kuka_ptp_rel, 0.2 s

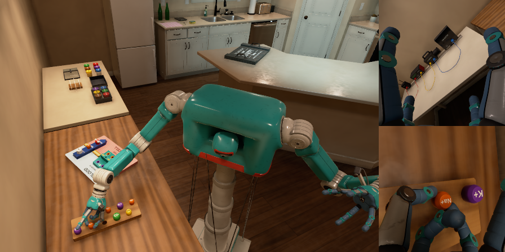R joints 13 34 -4 85 37 -57 87, 546 -424 899, 63 8 -77, 12 -99 -1, 22, tips 0 -18 123, 94 0 110, 0 18 123, 17 0 79. L joints -14 37 61 123 -63 82 -128, 290 462 1253, 75 -65 -14, -66 -75 -3, 126, tips 0 73 123, 73 0 123, 0 -73 123, -73 0 123. Torso joints 584. Base. Camera 962 237 1904, -74 -35 -57, -45 89 3

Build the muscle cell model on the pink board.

R: GRIP(18.1)
R: SET_thumb({thumb_x 0.0, thumb_y 1.2, thumb_z 0.2})
R: SET_middle({middle_x 0.0, middle_y -1.6, middle_z 0.3})
